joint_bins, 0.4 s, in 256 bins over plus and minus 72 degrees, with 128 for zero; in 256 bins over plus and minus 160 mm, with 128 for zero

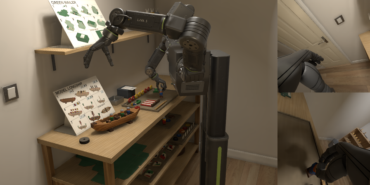R joints 14 107 -73 95 92 -67 161, 119 -633 934, 0 0 -100, -98 -20 0, 16, tips 13 24 104, 20 53 105, 5 53 105, -8 34 51, -18 33 46. L joints -7 126 30 105 111 -66 33, 475 312 1354, 0 0 -100, -100 0 0, 81, tips 13 10 103, 18 -89 104, 3 -90 105, -11 -90 102, -24 -88 86. Torso joints 825. Base. Camera 347 1400 1574, -2 -95 -30, -100 4 -4

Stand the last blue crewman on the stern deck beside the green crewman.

135 137 137 144 113 142 113 4 128 130 128 128 127 128 128 127 127 127 129 127 128 129 128 128 128 128 128 128 128 128 255 128 128 128 128 128 128 128 128 128 128 128 128 128 128 128 128 128 128 128
